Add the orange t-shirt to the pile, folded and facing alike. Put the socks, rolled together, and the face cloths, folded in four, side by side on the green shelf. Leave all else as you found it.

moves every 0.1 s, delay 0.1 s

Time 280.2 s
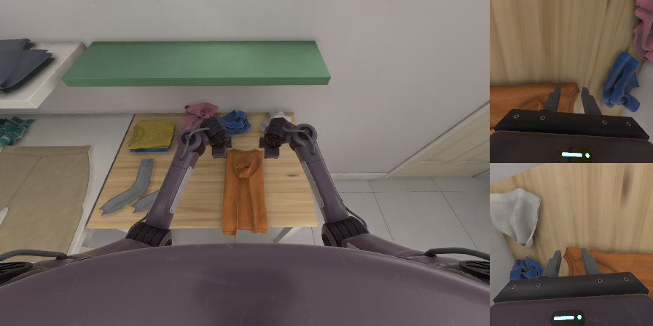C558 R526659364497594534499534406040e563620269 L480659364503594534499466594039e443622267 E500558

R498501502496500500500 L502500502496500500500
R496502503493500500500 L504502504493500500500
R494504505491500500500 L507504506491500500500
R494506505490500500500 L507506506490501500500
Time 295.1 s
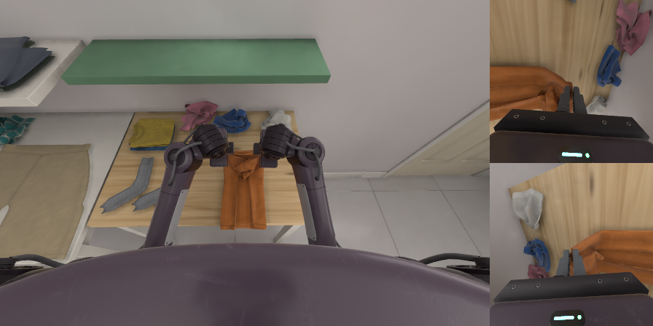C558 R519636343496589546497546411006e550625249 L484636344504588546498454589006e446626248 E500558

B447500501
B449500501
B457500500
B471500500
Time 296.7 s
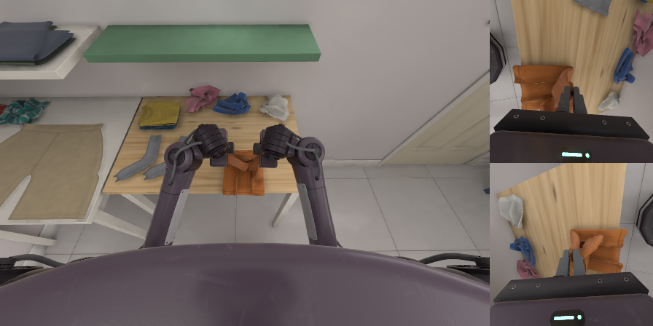C558 R518636345496588547497547412006e551626252 L484636346505588547499453588006e446626251 E500558

hold
hold
R500502496501500500500 L500502496501500500500
R500505492502500500500 L500505491502500500500
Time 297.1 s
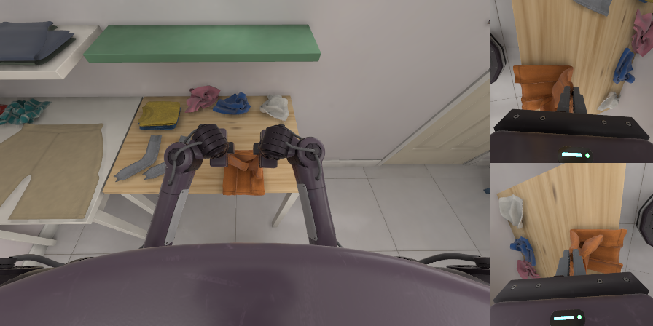C558 R519636345496588547497547412006e551626252 L484636346505588547499453588006e446626251 E500558

R500508488502500500500 L499507488502500500500
R500509487502500500500 L499508487502500500500
R500510487503500500500 L499510487503499500500
R500511487503500501500 L499512487503499500500
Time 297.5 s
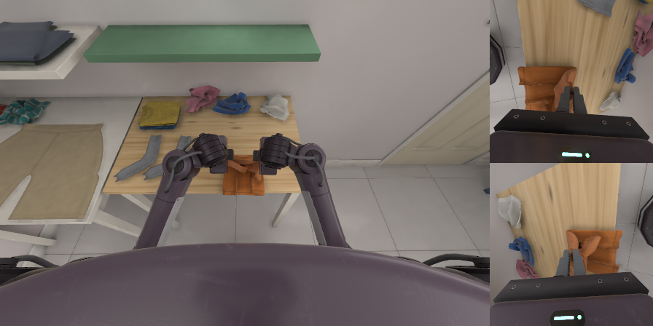C558 R518639340497587550497550413006e560626250 L483639341504587550499450587006e438626248 E500558

R499513487503500501500 L499513486503500499500
R499515486504500501500 L500514485504500499500
R499515486504500500500 L501515486504500500500
R499516487504499500500 L501516487504500500500
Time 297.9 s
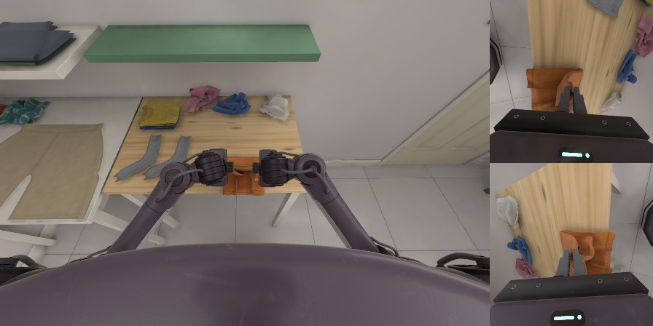C558 R518645335496584554497554416006e582622254 L483645336505584554497446584006e418621249 E500558

R499518488504499501500 L501517487504500499500
R501519488504500501500 L501519487504500499500
R501518488504500500500e524459534 L501519488504500500500
R500518489504500500500e513464532 L500519488504500500500e486464536
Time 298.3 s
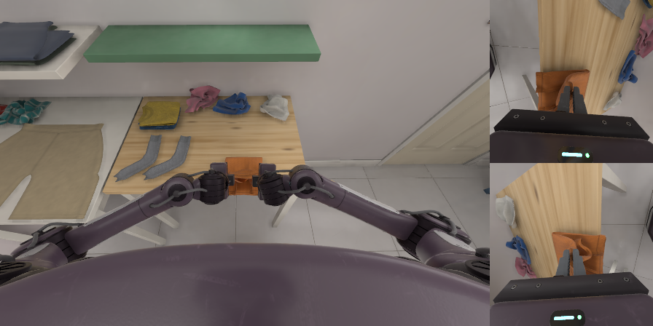C558 R518653330496580560497560420006e603604270 L484652330505580560497441580006e399606264 E500558

R500518489504500500500e503468532 L500519488504501500500e495470534
R501518490504500500500e495472532 L500518489504501500500e503474535
R500517491504500500500e489476531 L499517491504500500500e510478533
R500515492504500500500e484481528 L500515492504500500500e515483530
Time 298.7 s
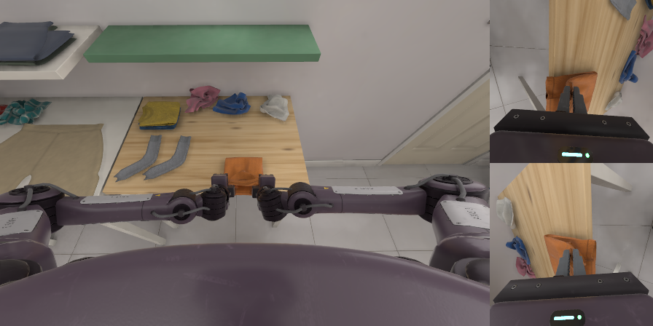C558 R518661326496576565496565424006e605589285 L483660327504576565496435576006e396591280 E500558

R500512493504500500500e483486523 L500513493504500500500e516489524
R501510494503500500500e486491516 L499510494503500501500e514493518
R502506496e492496508 L499506495e508497509
Re499500501 Le502501501
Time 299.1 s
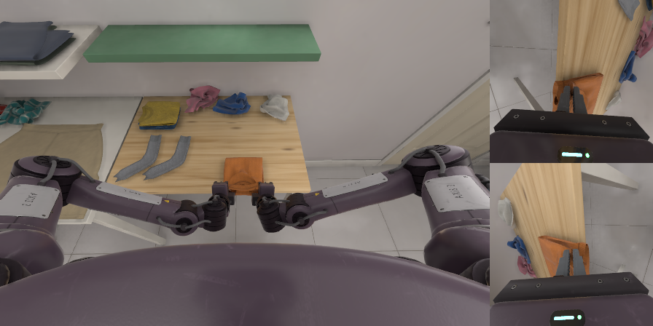C558 R518666323496572569496569428006e597581296 L483666324504572569496431572006e403584292 E500558

hold
hold
hold
hold
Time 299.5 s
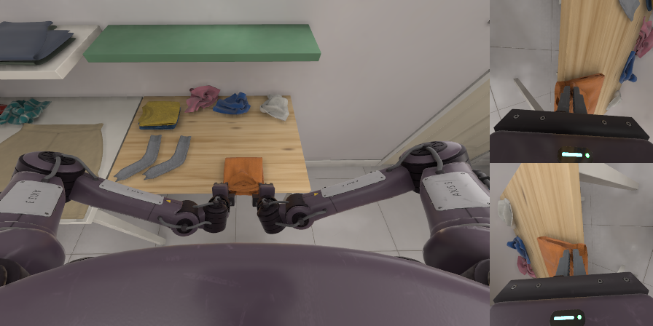C558 R518667323496572569496569428006e597581296 L483667324504572569497431572006e403584293 E500558

hold
R500500497501500500500 L500500497501500500500
R500501496 L500501496
R499502495502500500500 L500501495502500500500
R500502494 L499502494502500500500
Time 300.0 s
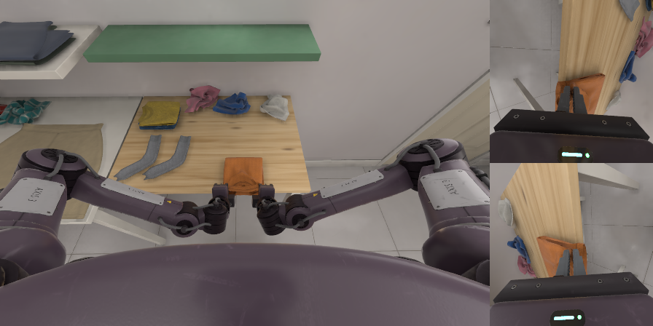C558 R518667323496571570496570428006e596580298 L483667323504571570497430572006e405583294 E500558

R500501495502500500500 L499501495502499500500
R500501494502500500506 L500501494502499500506
R500500495503500500500 L500501494502500500500
R500500496 L500500496502500500500
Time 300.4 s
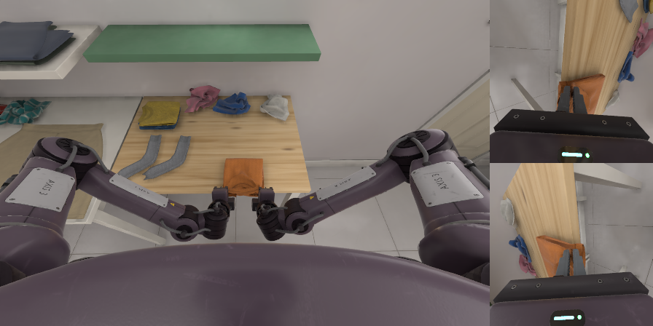C558 R518668321496569572496572431006e590578302 L483668321504569572496428569006e410580299 E500558

R500500497502500499500 L499500497502500500500
R501499497501500500508 L499499497502500500513
R501498497501500500500 L500498497
R501498497 L501498496501500500500
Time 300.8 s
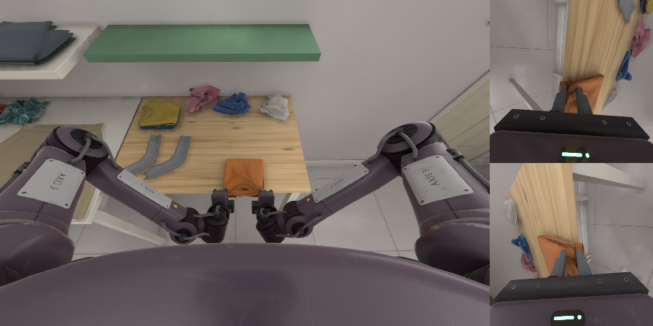C558 R518668319496567574496574433020e586576304 L483668320504567574496426567020e416577303 E500558

R500498495 L500498495
R500497494500500500504 L500497494500500500504
R500496492501500500500 L501496491e503491505
R500496489 L500495489501500500500e508485508
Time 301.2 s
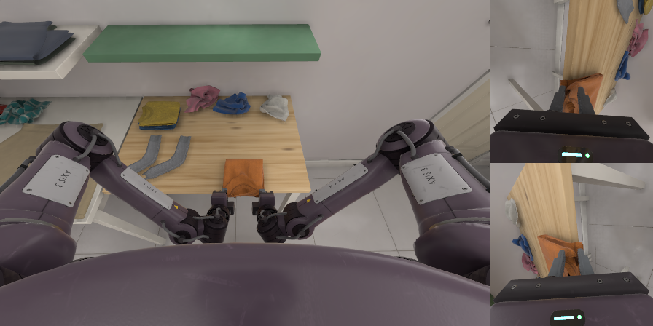C558 R518667318497567574496574433024e585575305 L483667319504567574496426567024e418576305 E500558

R500495488502500500500 L499495488502500500500e510488506
R501494487502500500500 L500494486502500500500e508494505
R501492487502500500516 L499491487502499500516
R502489491503501500500 L497489492503499500500
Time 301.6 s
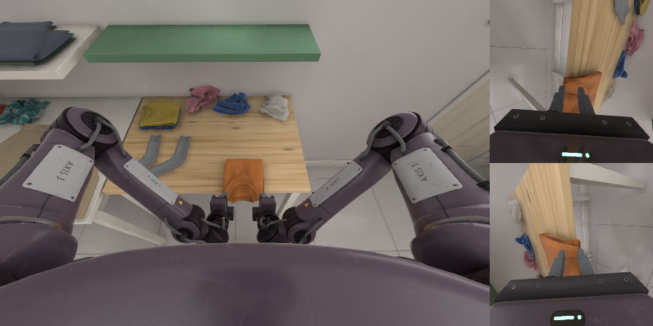C558 R518665313496565576496576435024e579573308 L483665314504565576496424565024e423570308 E500558

R504487497503501500500 L495488497503500500500
R508487501503500500500 L493487500503500500500
R511486502503500500500 L491486502
R512485502503500500500 L490485502502499500500
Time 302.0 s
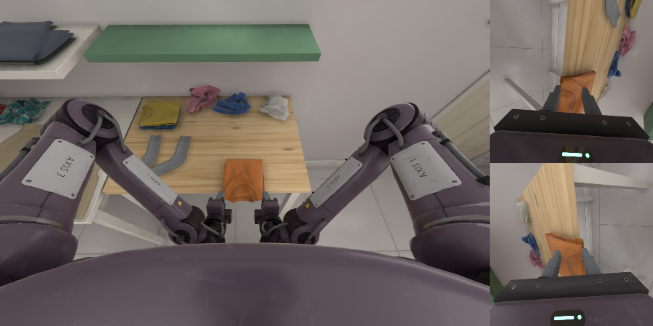C558 R520660311497562579496578438040e577568310 L481660312504561579496421561040e425567310 E500558

R513484504 L488484503503500500500
R513484505502500499500 L488485504503500500500
R513485506502501499500 L489485505
R512487507502501500500 L490486506502499501500
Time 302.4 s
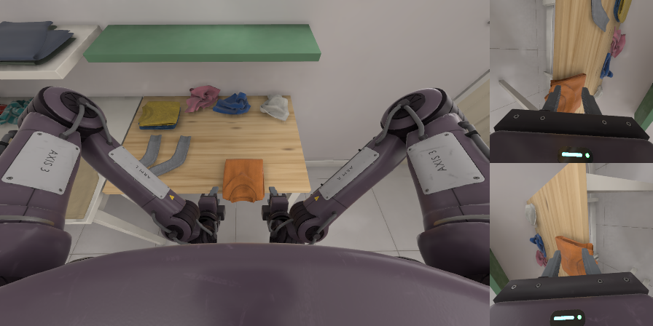C558 R526653313497559581496581441040e582561310 L476653314504559581495419559040e422560310 E500558

R510489506 L491489506
R505494503501500500500 L495494503
R501498500
hold
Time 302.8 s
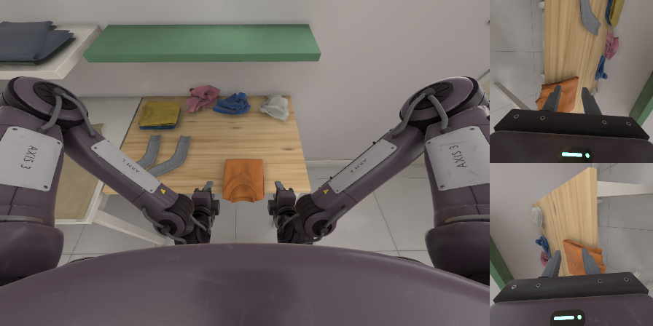C558 R530649316497557582496582443040e586556309 L472649316503557582496418557040e417556309 E500558

hold
hold
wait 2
R501500500 L500500499
hold
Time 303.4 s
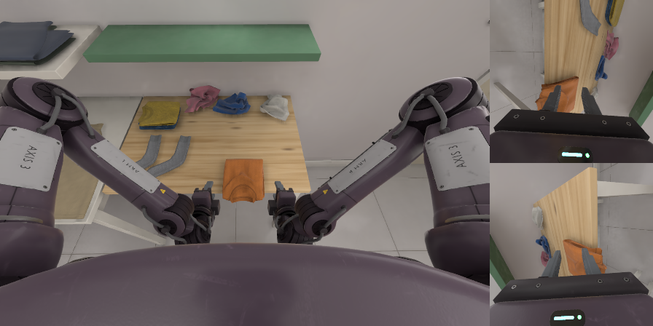C558 R530649316497557582496582443040e586556309 L472649316503557582496418557040e417556309 E500558

hold
R500499500500500500524 L500499500500500500524e497500498
R499498506e511502495 L500498506e493501496
R499496513499500500500 L500497514499501500500e487498494
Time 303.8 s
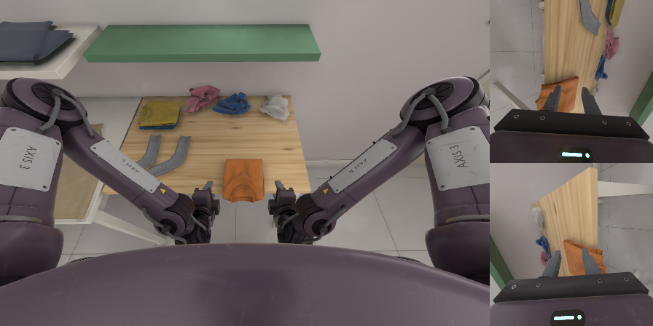C558 R530649317497557582496582443040e586556308 L472649317503557582496418557040e417556308 E500558

R499495520498500499500 L501495520e485496493
R498494524e521499490 L501493524498500501500e483494492
R499493526498500499500e519500489 L502493527e481496490
R498492529498500499500e521504487 L502493529498500501500e481499489
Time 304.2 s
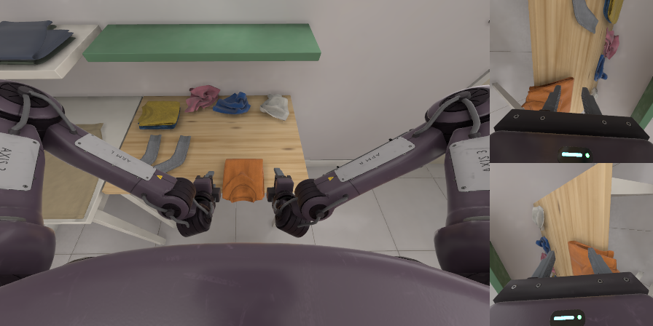C558 R529646326498559580497580441064e594557304 L473646327503559580497420559040e410555305 E500558

R497493530498500499500e523512484 L502493530497500501500
R497492532498500499500e520517484 L502492532498500501500
R498492533498500499500 L501492532498500501500
R499492533498500499500 L502491532498501501500
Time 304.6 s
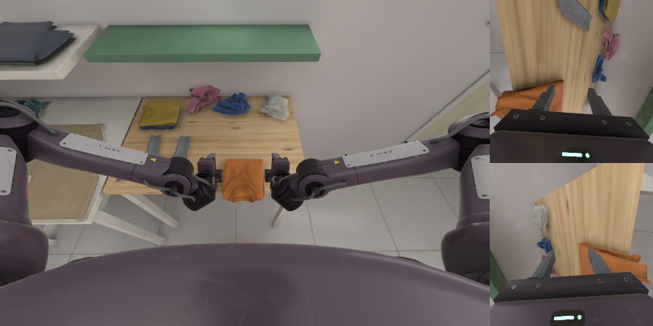C558 R528644341499562578498578438064e604562297 L474644341502562578498422562064e402558300 E500558

R498492531498500500500 L502492531498501501500
R498492529498500500500 L502492531498500501500
R498492527498500499500 L501493527498500501500
R498493524498500499500e491499508 L502493524498500500500
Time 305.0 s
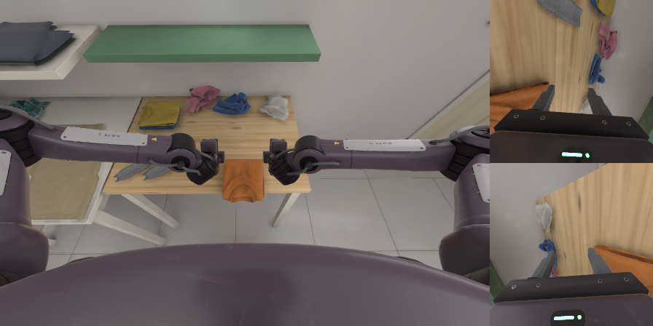C558 R528641355500565576499576435064e605568295 L474641355501565576500424565064e401560299 E500558

R498494520 L502494520499500500500
R498494516499500500500 L501495516499500501500
R499497508 L500497508
hold
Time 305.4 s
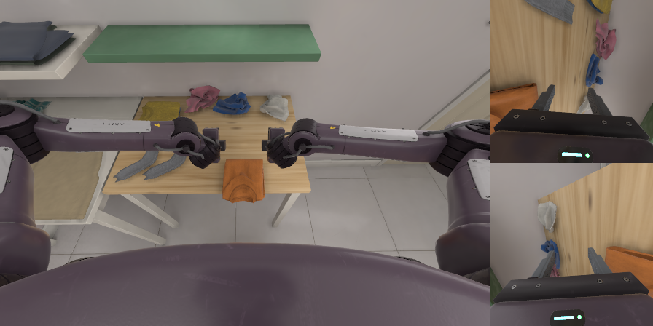C558 R527639363500567574499574433064e602567297 L475639363500567574500426567064e403559300 E500558

R500499499 L501499498
hold
hold
R500499499 Le496513495
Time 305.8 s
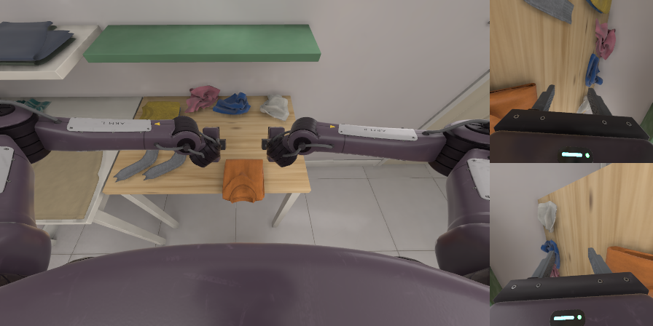C558 R527639363500567574499574433064e602567297 L475639363500567574500426567064e403559300 E500558

Le490527488
Le489533484
Le491533483
Le493532482
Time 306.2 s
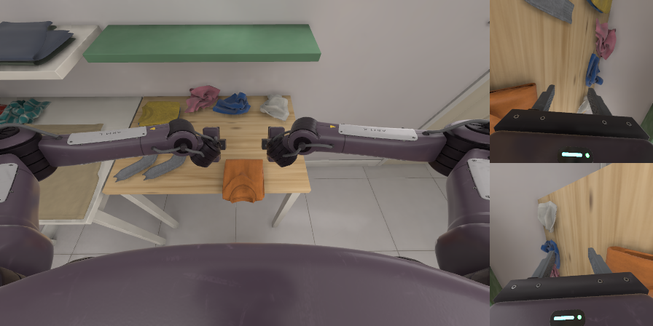C558 R527639363500567574499574433064e602567297 L475639363500567574500426567064e399569296 E500558

Le495530482
Le497529482
Le499528481
Le501527481
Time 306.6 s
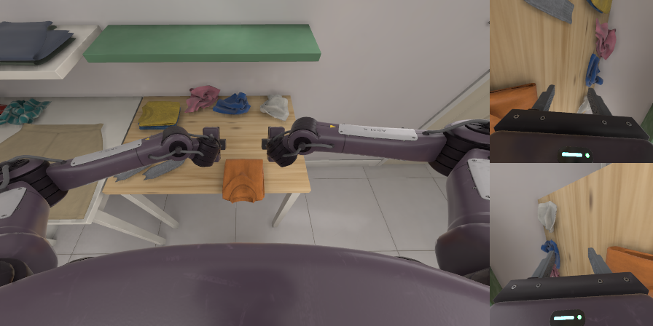C558 R527639363500567574499574433064e602567297 L475639363500567574500426567064e397583287 E500558

Le503526482
Le504525482
Le506524482
Le507522482
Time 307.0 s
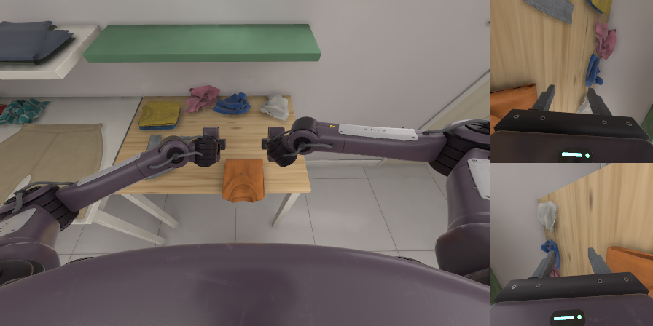C558 R527639363500567574499574433064e602567297 L475639363500567574500426567064e398594279 E500558

Le509521482
Le511520483
Le512520484
Le513519485
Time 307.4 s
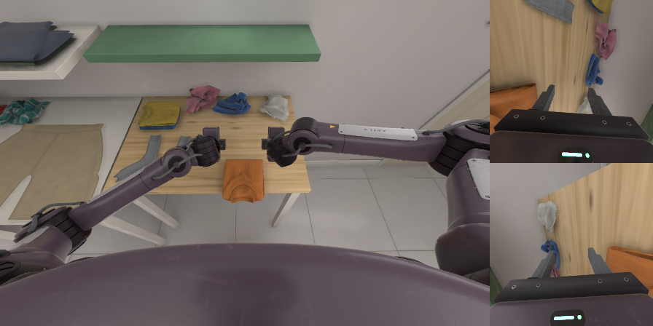C558 R527639363500567574499574433064e602567297 L475639364500567574500426567064e401604270 E500558

Le515519485
Le517518485
Le519517486
Le521516486
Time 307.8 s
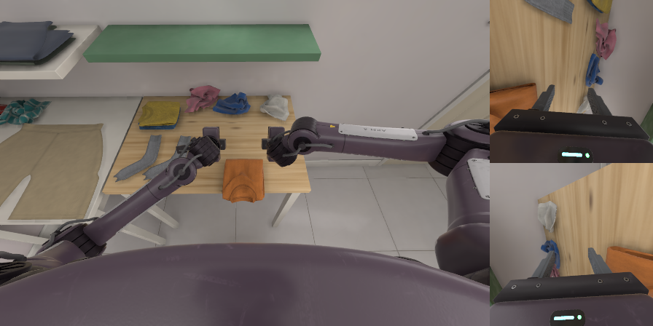C558 R527639363500567574499574433064e602567297 L475639364501567574500426567064e407612263 E500558

Le518513490
hold
L499499500500500500500
hold
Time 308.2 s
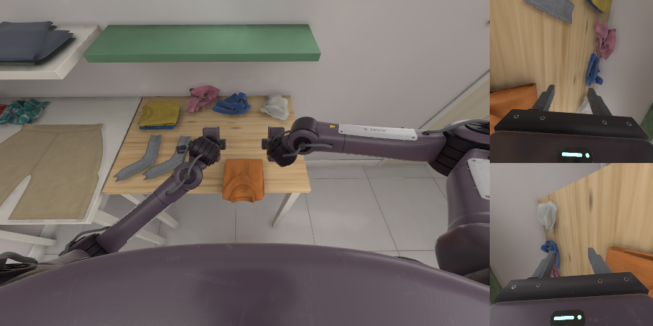C558 R527639364500567574499574433064e602567298 L475639364501567574500426567064e414617258 E500558

hold
hold
Re503511495
Re506525487
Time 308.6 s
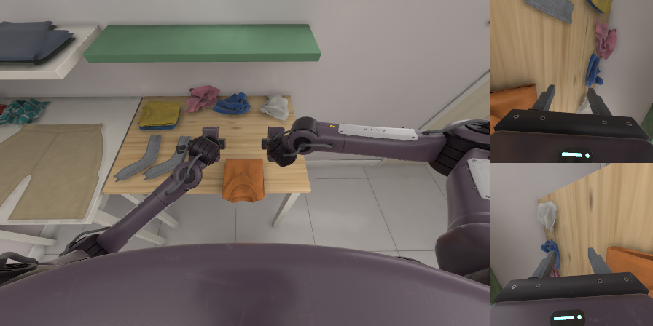C558 R527638364500567574500574433064e602567297 L475639364501567574500426567064e414618258 E500558

Re507532482
R500499499e505532481
Re503531481
Re502529480
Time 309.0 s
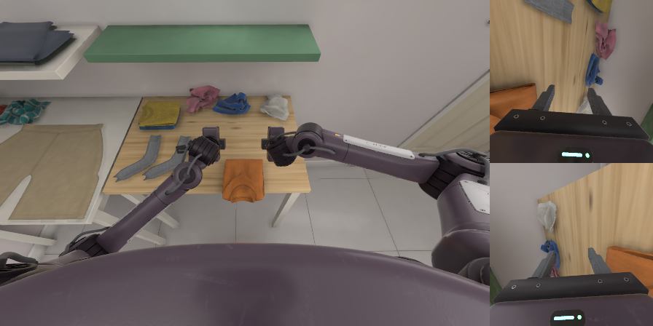C558 R527639364500567574499574433064e604580290 L475639364501567574500426567064e414618258 E500558

Re500527480
Re498526481
Re496525481
Re495523481
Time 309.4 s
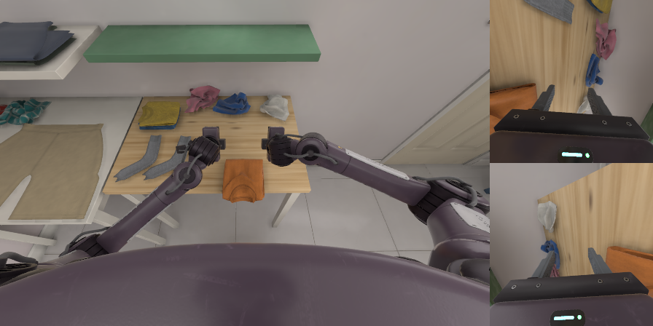C558 R527639364500567574499574433064e605593281 L475639364501567574500426567064e414618258 E500558

Re494521482
Re492521483
R500499499e491520483
Re489519484
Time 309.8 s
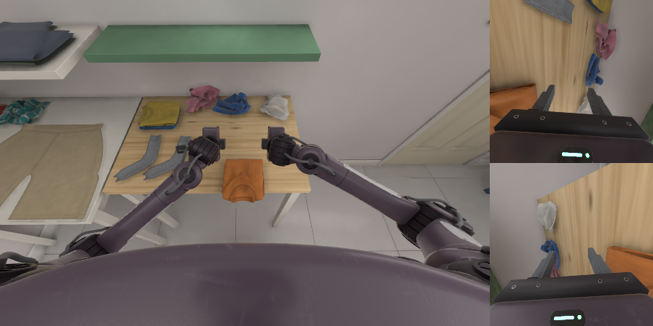C558 R527639364500567574499574433064e602603273 L475639364501567574500426567064e414618258 E500558

Re487518485
Re485517485
Re483516486
Re481516486
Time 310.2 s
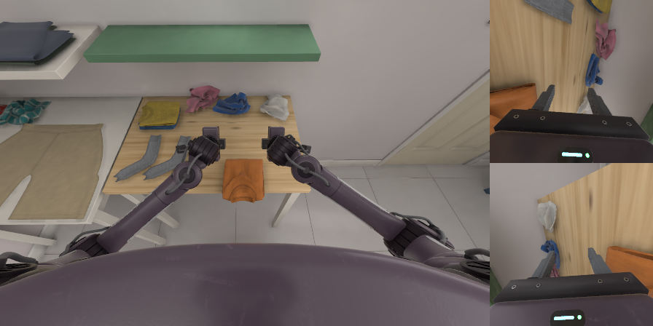C558 R527639364500567574499574433064e596611265 L475639364501567574500426567064e414618258 E500558

Re479517487 L500500498
Re477516487
Re474515487
Re478511490
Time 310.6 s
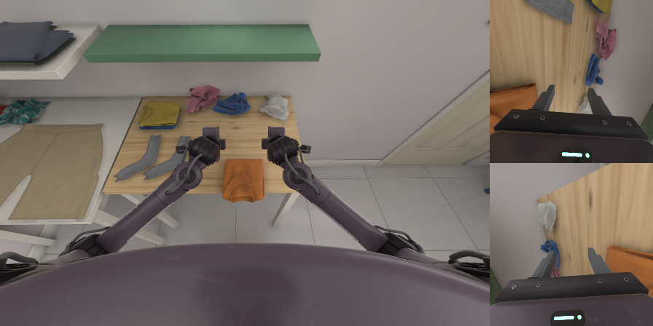C558 R527639364500567574499574433064e587618258 L475639364501567574500426567064e414618258 E500558

hold
hold
hold
B499499502
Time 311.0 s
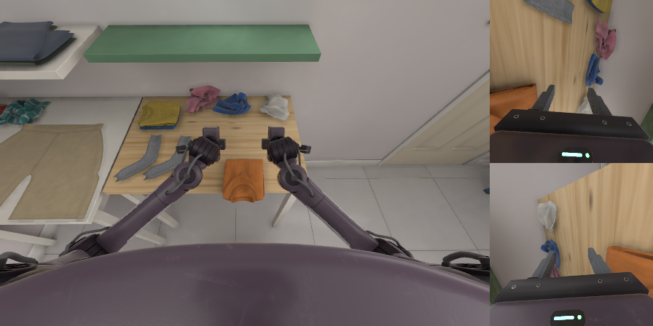C558 R527639364500567574499574433064e582621256 L475639364501567574500426567064e414618258 E500558

B496493508
B491484518
B486474529
B481465539
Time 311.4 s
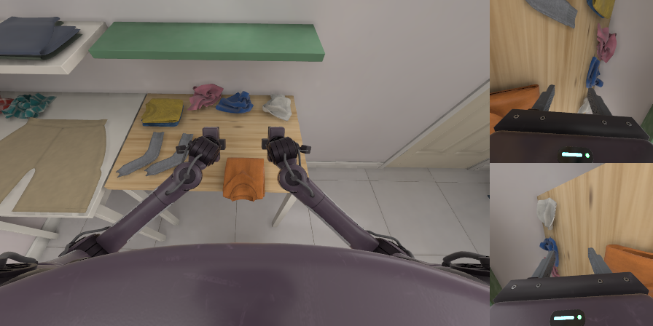C558 R528639363500567574500574433064e583621255 L475639363501567574500426567064e414617259 E500558

B478458548
B475452555
B473447560
B471443564
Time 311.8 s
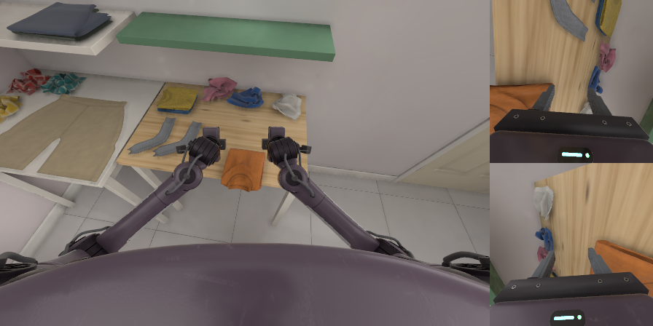C558 R528639364500567574500574433064e581621256 L475639364501567574500426567064e412617262 E500558

B471441566
B471441566
B471443565
B473446561
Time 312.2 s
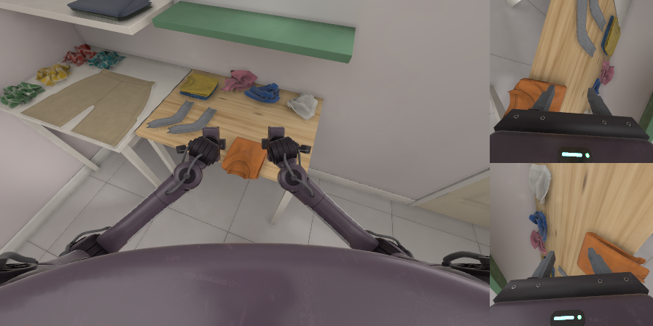C558 R527639364500567574499574433064e580621256 L475639364501567574500426567064e412618263 E500558

B475451556
B478457549
B481464541
B485472532
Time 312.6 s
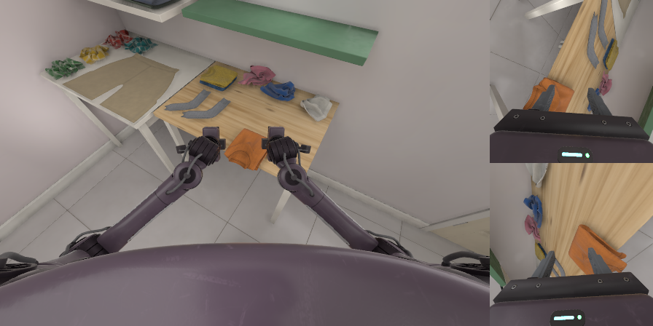C558 R527639364500567574499574433064e580621257 L475639364501567574500426567064e412618261 E500558

B490482522
B495491511
hold
L498500500
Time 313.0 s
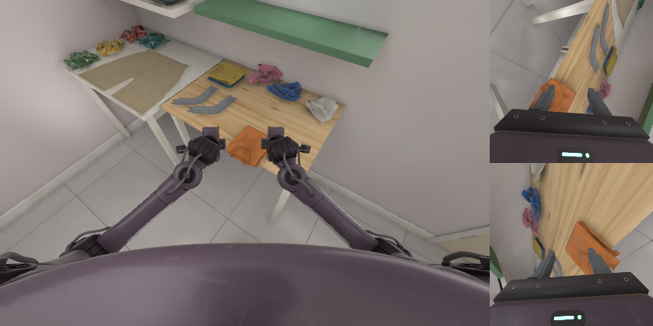C558 R527639364500567574499574433064e581621257 L474639364501567574500426567064e413618259 E500558

hold
hold
hold
hold
